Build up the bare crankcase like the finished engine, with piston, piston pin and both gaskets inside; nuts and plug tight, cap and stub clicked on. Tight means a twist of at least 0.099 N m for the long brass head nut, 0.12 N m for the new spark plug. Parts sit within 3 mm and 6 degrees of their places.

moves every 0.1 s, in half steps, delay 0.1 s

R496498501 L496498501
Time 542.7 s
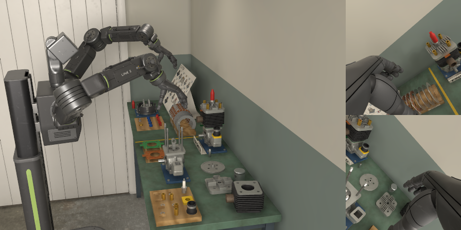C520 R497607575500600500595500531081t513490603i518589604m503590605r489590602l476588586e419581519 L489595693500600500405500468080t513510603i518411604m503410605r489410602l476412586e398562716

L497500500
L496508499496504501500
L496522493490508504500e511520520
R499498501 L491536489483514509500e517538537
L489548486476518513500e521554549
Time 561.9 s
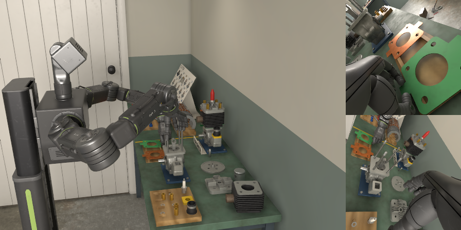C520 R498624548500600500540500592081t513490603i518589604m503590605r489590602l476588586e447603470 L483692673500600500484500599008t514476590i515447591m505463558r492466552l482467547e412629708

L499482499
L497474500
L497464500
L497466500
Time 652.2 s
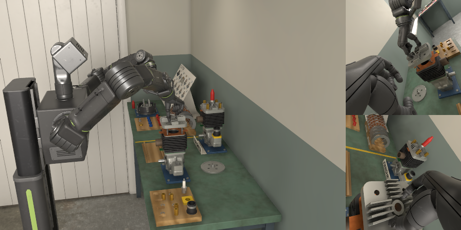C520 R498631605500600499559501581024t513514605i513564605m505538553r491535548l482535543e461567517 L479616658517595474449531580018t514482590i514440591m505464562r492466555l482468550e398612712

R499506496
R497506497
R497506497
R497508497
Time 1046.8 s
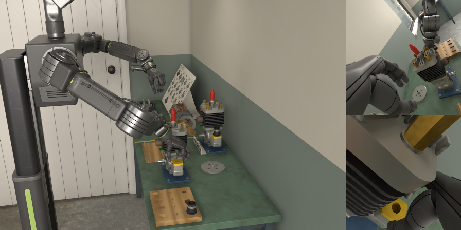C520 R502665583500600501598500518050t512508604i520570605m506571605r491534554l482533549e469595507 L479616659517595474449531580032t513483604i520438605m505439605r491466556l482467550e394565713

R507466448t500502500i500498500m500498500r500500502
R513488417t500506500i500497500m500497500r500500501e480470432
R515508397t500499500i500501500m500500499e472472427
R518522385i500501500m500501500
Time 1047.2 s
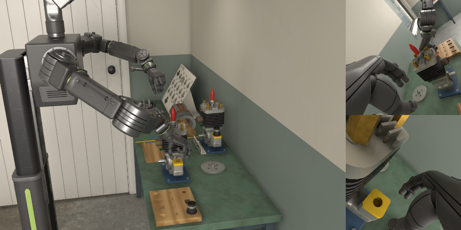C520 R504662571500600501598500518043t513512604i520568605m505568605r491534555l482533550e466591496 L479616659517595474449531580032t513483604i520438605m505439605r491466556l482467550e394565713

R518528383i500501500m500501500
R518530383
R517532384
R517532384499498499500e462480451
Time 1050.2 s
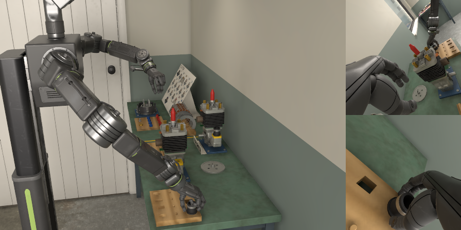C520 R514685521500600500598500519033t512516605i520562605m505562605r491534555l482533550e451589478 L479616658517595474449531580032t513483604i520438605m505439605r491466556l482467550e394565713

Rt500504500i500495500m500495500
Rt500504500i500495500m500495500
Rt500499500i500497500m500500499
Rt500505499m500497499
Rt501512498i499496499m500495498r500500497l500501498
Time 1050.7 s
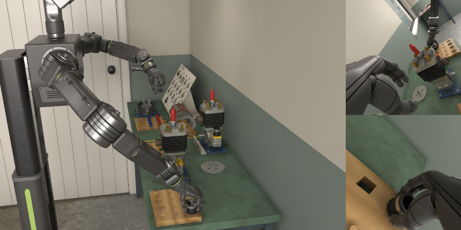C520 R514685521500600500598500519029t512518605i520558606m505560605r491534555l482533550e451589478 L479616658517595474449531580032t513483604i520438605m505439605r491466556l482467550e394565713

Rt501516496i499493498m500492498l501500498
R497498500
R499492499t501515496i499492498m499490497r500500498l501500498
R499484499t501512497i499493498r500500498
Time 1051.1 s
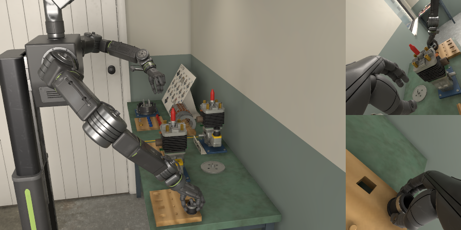C520 R514685521500600500598500518026t512520604i520558605m506560606r491534553l483533548e451589478 L479616658517595474449531580032t513483604i520438605m505439605r491466556l482467550e394565713

R499474499t501509498i499494498m499491497r500500498l500500498
R497468500i499494499r500500498l500500498
R497470500t502511498i499495499m500493498r500500498
R499476501r500500498l500501498
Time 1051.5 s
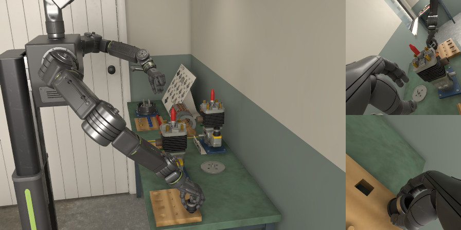C520 R514681521500600500598500518026t512519604i520557605m505559605r492534550l482533545e451586476 L479616658517595474449531580032t513483604i520438605m505439605r491466556l482467550e394565713

R500486500
R500492500
Rr500501499l500501499
hold
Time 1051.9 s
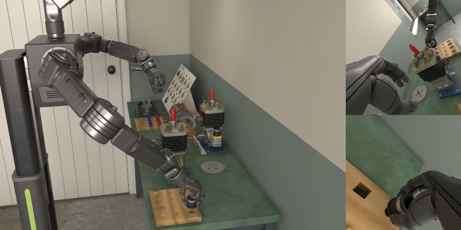C520 R514679521500600500598500519026t513519604i520557605m505559606r492534548l482535543e451585476 L479616658517595474449531580032t513483604i520438605m505439605r491466556l482467550e394565713

hold
R492488531499496499500
R487478564499490499500t501511498r500501499
R482466595499484499500e525498520
R479464609499480499500e531498525
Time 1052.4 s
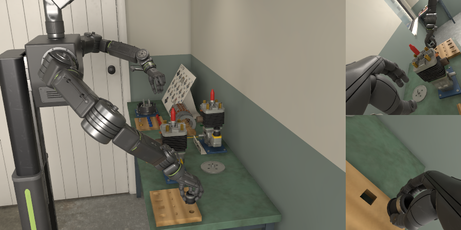C520 R512676529500600499597500523026t513519605i520557605m505559606r492535547l482535543e452586477 L479616658517595474449531580032t513483604i520438605m505439605r491466556l482467550e394565713

R478460616499478499500e535502532
R478462616499478499500t501513497i499494499m500492497r500501499e537504537
R478460616500480497500t501512497m500493497e538504541
R476462615500480497500i500495499m500493498
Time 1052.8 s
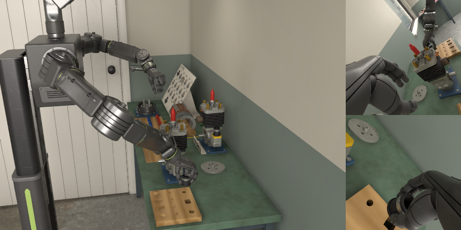C520 R508669549502600498594499535026t512519605i520557606m505559606r492536547l482535543e458586483 L479616658517595474449531580032t513483604i520438605m505439605r491466556l482467550e394565713

R478460616500480497500
R478462613500480500500
R480466613500480500500t500511498e545502562
R479472609500480500500e544502566
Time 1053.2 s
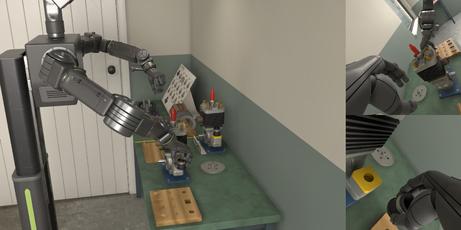C520 R505663569503600498589499546026t512520604i520557606m505559606r492536547l482535543e465587493 L479616658517595474449531580032t513483604i520438605m505439605r491466556l482467550e394565713

R482490589500482497500
R485506566500488497500
R492514537
hold
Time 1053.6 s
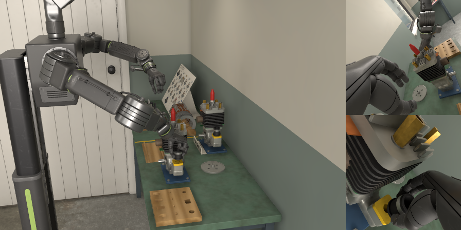C520 R502663583504600498585498553026t512519604i520557606m505559606r492536547l482535543e470589502 L479616659517595474449531580032t513483604i520438605m505439605r491466556l482467550e394565713

hold
Rt502511497
hold
hold
hold
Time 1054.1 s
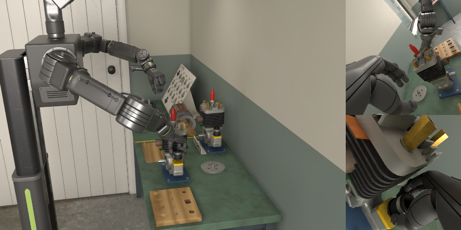C520 R502663583504600498585498553026t512520604i520557606m505559606r492536547l482535543e470590502 L479616659517595474449531580032t513483604i520438605m505439605r491466556l482467550e394565713

R497502497
R496508496503498500500
R496510496
R497512497
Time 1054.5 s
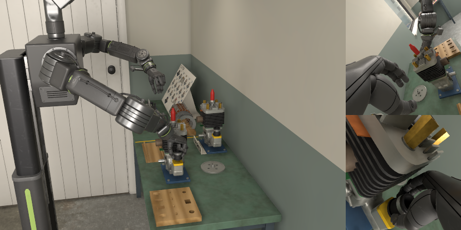C520 R502664583504600499584497554026t512519604i520557606m505559606r492536547l482535543e469590502 L479616659517595474449531580032t513483604i520438605m505439605r491466556l482467550e394565713

R499510496501500499500
R499510499
hold
hold
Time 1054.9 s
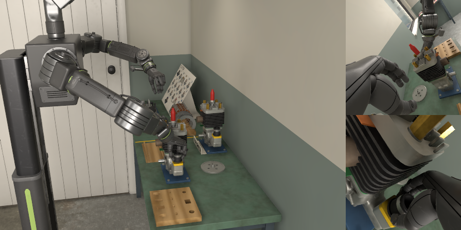C520 R502666583505600500584496554026t512519604i520557606m505559606r492536547l482535543e469592502 L479616659517595474449531580032t513483604i520438605m505439605r491466556l482467550e394565713

Rt502511498i499495498m500492497
hold
hold
R497500497t503517496i499492498m500490496r500500501
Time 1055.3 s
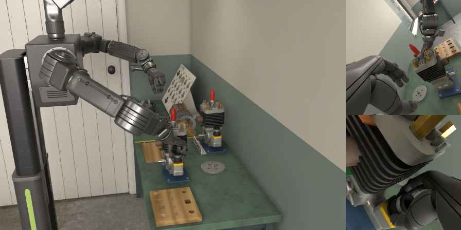C520 R502666583505600500584496554026t513519604i520557605m505559606r492536547l482535543e469592502 L479616659517595474449531580032t513483604i520438605m505439605r491466556l482467550e394565713

R497502497t503521494i498490498m499488495
R497504497t503522494r499500500
R499508499
R499510499t502521494i499490497
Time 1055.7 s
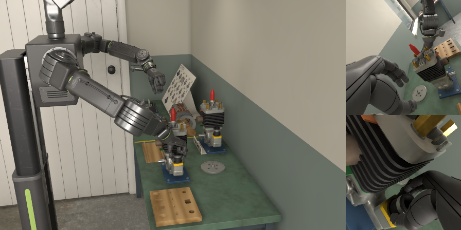C520 R502667583505600500584496554025t513520604i519557605m505559606r491536547l482535543e469592502 L479616659517595474449531580032t513483604i520438605m505439605r491466556l482467550e394565713

R499514499t502522493i499489497m500487495
R497516497t502525492i499488496m500486494
R497520497t503528490i499487496m500485494
R499524496t503529489i498486495m500484493
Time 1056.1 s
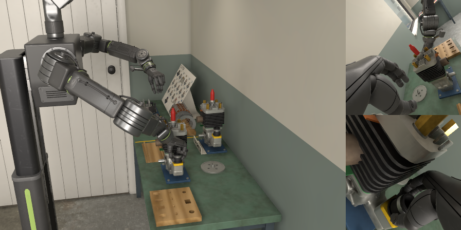C520 R502667583505600500584496554025t513520604i520556605m504559605r491536547l482535543e468592502 L479616659517595474449531580032t513483604i520438605m505439605r491466556l482467550e394565713

R499526496m500485494
R499526496t503529489
hold
hold
R499512496
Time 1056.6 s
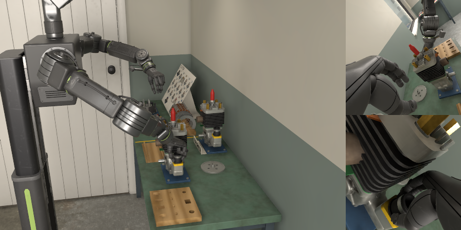C520 R502667583505600500584495554025t512520604i519556605m504559605r491536547l482535543e468593503 L479616659517595474449531580032t513483604i520438605m505439605r491466556l482467550e394565713

R499502496
R499498496e504492501
R499494496
hold
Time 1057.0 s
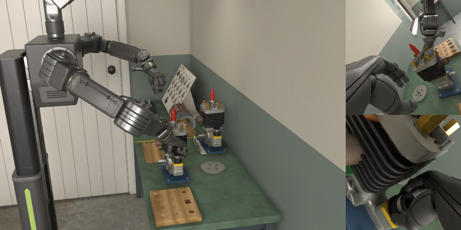C520 R502667583504600500584496554025t512520604i519556605m504559605r491536547l482535543e469592502 L480616659517595474449531580032t513483604i520438605m505439605r491466556l482467550e394565713

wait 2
Rt501515496i500493498m500492497
Rt500499500i500499500m500499500
Rt500499500i500501500m500501500
Rt500498500i499501500m500502500
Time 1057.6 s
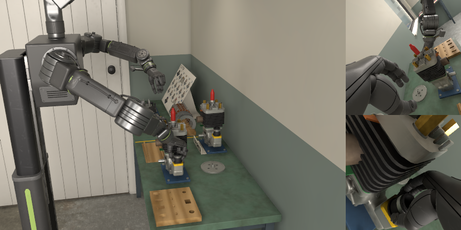C520 R502667583505600500584496554027t513519604i520558605m505559606r491536547l482535543e469592502 L479616659517595474449531580032t513483604i520438605m505439605r491466556l482467550e394565713

R499494499t500499500i499502500m500503500
R499490499t500498500i500502500m500503500
R499478499t500492500i500509500m500508500r500498502l500500502
R499466499t500493500i501507500m500506500r501498503l500499503
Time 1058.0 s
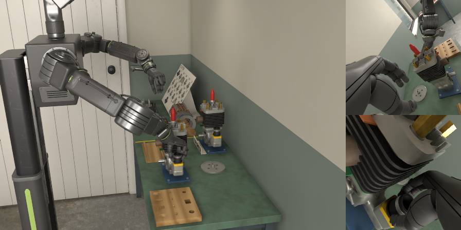C520 R502666583505600500584496554032t513517604i519560605m505563606r491536547l482535543e469591502 L479616659517595474449531580032t513483604i520438605m505439605r491466556l482467550e394565713

R499448499r500498505l501498505
R497436494499498501500i500502500m501501499r500500504
R497426477499486504500i500501500r500500503l500500503
R496426456496474507500l500500501e497426452
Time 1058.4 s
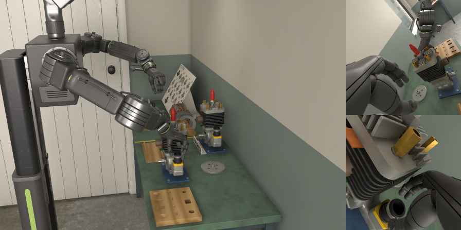C520 R502657583504600500584497554044t512511604i520567605m505568605r491534552l482533548e470585499 L479616659517595474449531580032t513483604i520438605m505439605r491466556l482467550e394565713

R496426439496462507500r500500502l500500502
R494428432496458507500
R493426431499456504500r500500502
R491426432501456501500
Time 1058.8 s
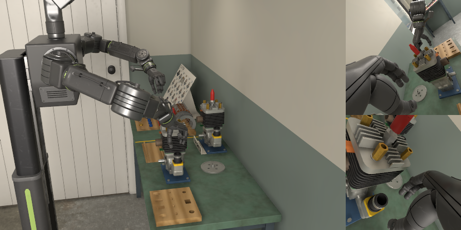C520 R501644573501600497570501571045t513510604i520567605m506568605r492534554l482533550e466571487 L479616659517595474449531580032t513483604i520438605m505439605r491466556l482467550e394565713

R493428434508458497500
R491430435514458494500
R493434436518462493500
R493438439521462490500
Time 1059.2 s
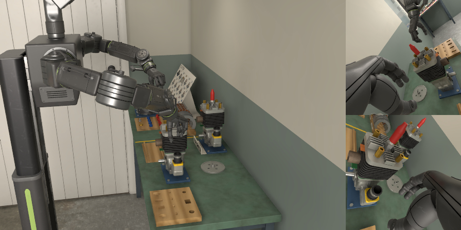C520 R500632562503600503550496587045t513510604i520567605m506568605r492534555l482533550e456562476 L479616659517595474449531580032t513483604i520438605m505439605r491466556l482467550e394565713

R496442442524466490500
R496444445527466490500
R496446445530468493500
R496450451530470493500
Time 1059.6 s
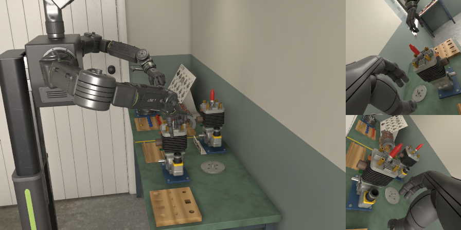C520 R500622552506598518531481593045t513510604i520567605m506568605r492534555l482533550e445562467 L479616658517595474449531580032t513483604i520438605m505439605r491466556l482467550e394565713

R497464466523478494500
R497482483
hold
hold
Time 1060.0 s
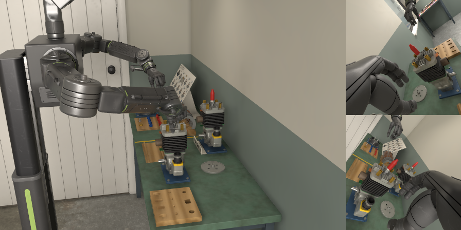C520 R500616547506595530519469593045t513510604i520567605m506568605r492534555l482533550e441564465 L479616658517595474449531580032t513483604i520438605m505439605r491466556l482467550e394565713

hold
hold
hold
hold
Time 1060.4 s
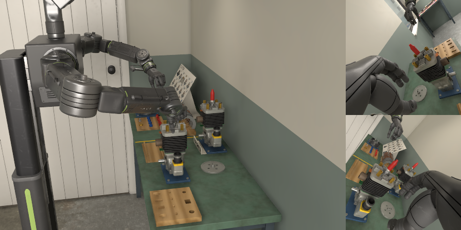C520 R500616547506595530519469593045t513510604i520567605m506568605r492534555l482533550e441564465 L479616658517595474449531580032t513483604i520438605m505439605r491466556l482467550e394565713

hold
hold
hold
hold
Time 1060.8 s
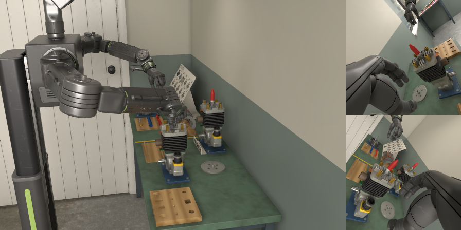C520 R500616547506595530519469593045t513510604i520567605m506568605r492534555l482533550e441564465 L479616658517595474449531580032t513483604i520438605m505439605r491466556l482467550e394565713

hold
hold
hold
hold
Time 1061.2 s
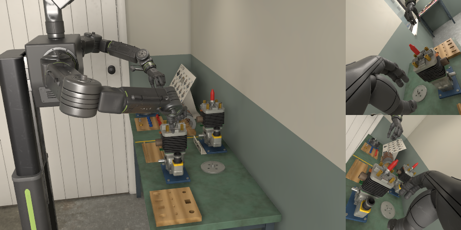C520 R500616547506595530519469593045t513510604i520567605m506568605r492534555l482533550e441564465 L479616658517595474449531580032t513483604i520438605m505439605r491466556l482467550e394565713

done
